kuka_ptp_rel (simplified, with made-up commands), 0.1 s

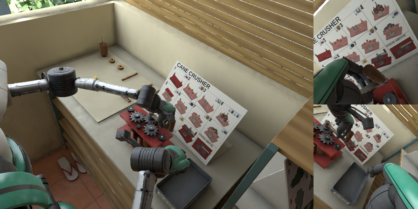R joints 68 89 -38 129 85 -75 32, 432 -289 263, 0 1 -100, 98 18 0, 96, tips 15 -12 123, 23 106 124, 6 106 125, -10 40 66, -21 39 60. L joints 90 1 -76 66 43 -85 67, 617 -88 167, 0 0 -100, -100 -9 0, 11, tips 15 -33 124, 24 -59 125, 6 -59 125, -10 -42 56, -22 -41 51. Torso joints 230. Base. Camera 159 -502 846, 51 52 -68, 77 -63 9

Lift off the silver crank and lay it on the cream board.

L: PTP_REL {A1 0.02, A2 0.17, A3 0.11, A4 0.28, A5 0.16, A6 0.18, A7 -0.53}
L: GRIP(0.0)
